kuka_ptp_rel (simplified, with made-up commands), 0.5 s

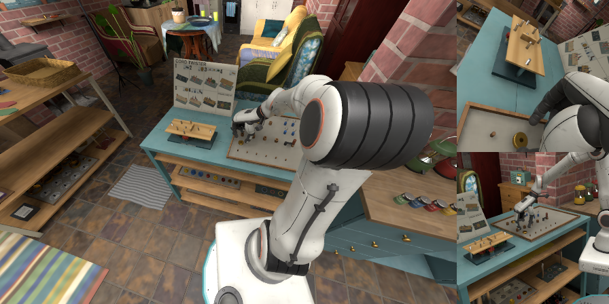R joints 12 7 117 34 53 -105, 573 22 61, 1 1 -100, 67 74 1, 24, tips 21 35 177, 21 99 179, 9 62 105, -14 57 93, -30 56 85. Torso joints 434. Base. Head -6 51. Camera 17 149 645, 62 -6 -78, -10 -100 0

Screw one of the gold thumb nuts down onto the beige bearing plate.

PTP_REL {A1 0.18, A2 1.50, A3 0.82, A4 2.25, A5 -1.69, A6 -2.12}
GRIP(19.7)
SET_thumb({thumb_x 0.1, thumb_y 1.9, thumb_z 0.0})
SET_index({index_x 0.2, index_y -2.7, index_z 0.1})
SET_middle({middle_x -0.9, middle_y -0.2, middle_z 0.3})
SET_ring({ring_x 0.1, ring_y -0.2, ring_z 1.7})
SET_little({little_x 0.4, little_y -0.8, little_z -0.1})
